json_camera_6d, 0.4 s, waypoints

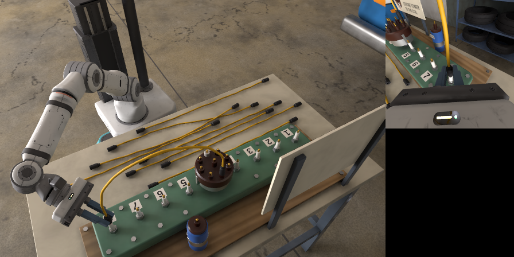R -225 236 772, 84 51 16, -30 70 -65, 15. Base. Camera 867, -3 -65 -76
{"arm": {"position": [-0.225, 0.236, 0.772], "rotation": [0.444, -0.498, -0.745, -0.301, 0.700, -0.648], "gripper": 0.015}, "base": [0.000, 0.000, 0.000]}

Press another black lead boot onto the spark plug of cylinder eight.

{"arm": {"position": [-0.225, 0.240, 0.775], "rotation": [0.455, -0.466, -0.759, -0.292, 0.727, -0.622], "gripper": 0.000}, "base": [0.000, 0.000, 0.000]}
